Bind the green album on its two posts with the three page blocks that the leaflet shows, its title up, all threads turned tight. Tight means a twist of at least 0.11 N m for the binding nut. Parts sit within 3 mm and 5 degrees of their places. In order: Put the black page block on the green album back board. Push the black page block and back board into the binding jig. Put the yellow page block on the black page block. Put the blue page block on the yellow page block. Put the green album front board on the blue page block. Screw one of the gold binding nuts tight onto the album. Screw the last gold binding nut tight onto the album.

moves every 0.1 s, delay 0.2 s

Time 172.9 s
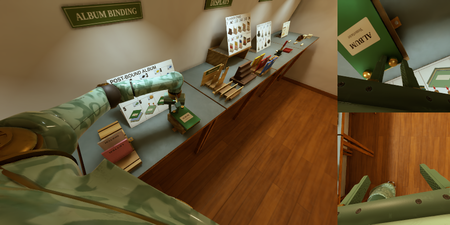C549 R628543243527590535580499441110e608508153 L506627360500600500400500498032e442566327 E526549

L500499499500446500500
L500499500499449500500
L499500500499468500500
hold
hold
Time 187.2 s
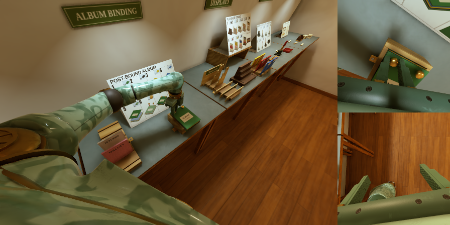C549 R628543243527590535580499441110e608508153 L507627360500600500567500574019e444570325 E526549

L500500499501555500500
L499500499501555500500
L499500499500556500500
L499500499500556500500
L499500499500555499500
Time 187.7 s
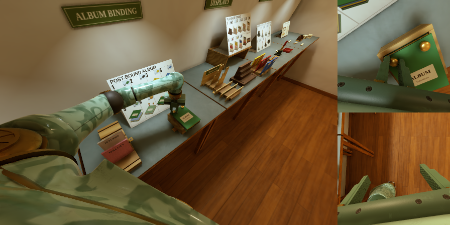C549 R628543243527590535580499441110e608508153 L506627360500600500598500479019e444572324 E526549

L499500499500555500500
L499500499500556500500
L499500499500552500513
L499500499500531500500
L500500499500506500500
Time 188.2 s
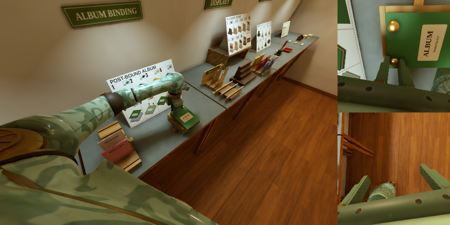C549 R628543243527590534580499441110e608508153 L506627360500600500532500405019e444573323 E526549

L500499500500478500500
L500499500499457500500
L500500500499448500500
L500500500500446500500
L501499500500447500500
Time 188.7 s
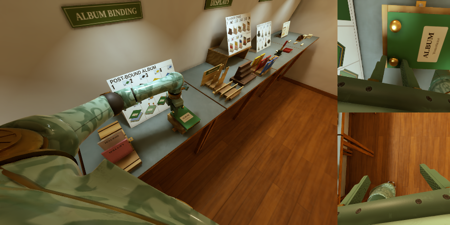C549 R628543243527590535580499441110e608508153 L506627360500600500554500416032e444573323 E526549

L501499500500447500500
L500499500500446500500
L500499500500447500500
L500499500499447500500
L500500500499447500500e502500500
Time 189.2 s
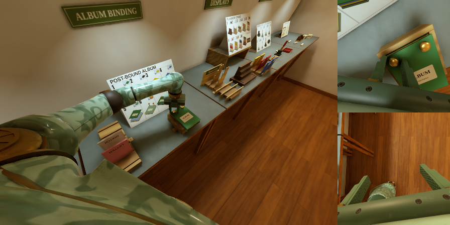C549 R628543243527590535580499441110e608508153 L506627360500600500600500502032e443572324 E526549

L500499501500447501500
L500499500500446501500
L500500500500446500500
L500500501499451500500
L500500500499469500500
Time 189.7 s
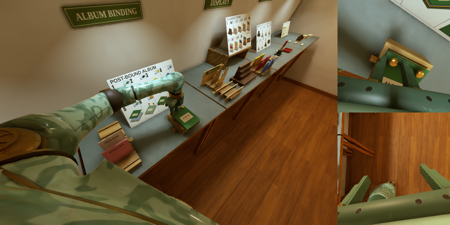C549 R628543243527590535580499441110e608508153 L507627360500600500552500585032e444571325 E526549

hold
hold
L499499500
hold
hold
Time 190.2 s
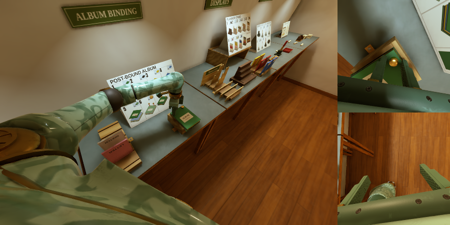C549 R628543243527590535580499441110e608508153 L507627360500600500517500599032e444570325 E526549

L500500500500500500468
hold
hold
hold
L500499499500512500500
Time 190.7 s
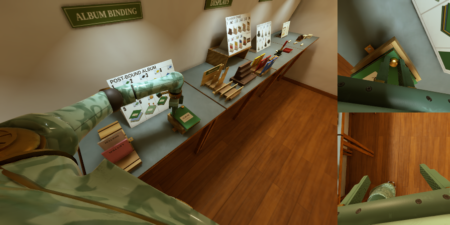C549 R628543243527590535580499441110e608508153 L507627361500600500517500598019e444570325 E526549

L500499499501533500500
L500499499501548499500
L500500499500553499500
L500500499500553500500
L500500499501553500500
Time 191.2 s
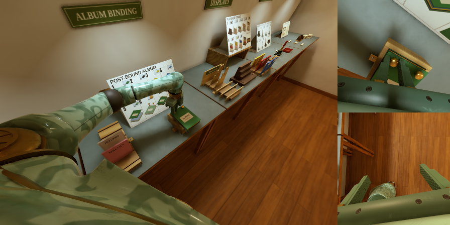C549 R628543243527590535580499441110e608508153 L507627360500600500564500577019e444571325 E526549

L500500499501554500500
L500500499500554500500
L499500500500553499500
L499500500500553499500
L499500499501554500500
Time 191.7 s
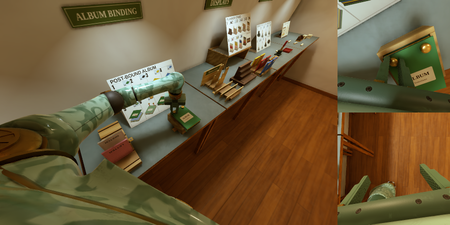C549 R628543243527590535580499441110e608508153 L507627360500600500599500486019e444572324 E526549

L499500499501554500500
L500500500500554499500
L500500500500554500500
L499500499500542500500
L500499499500520500500
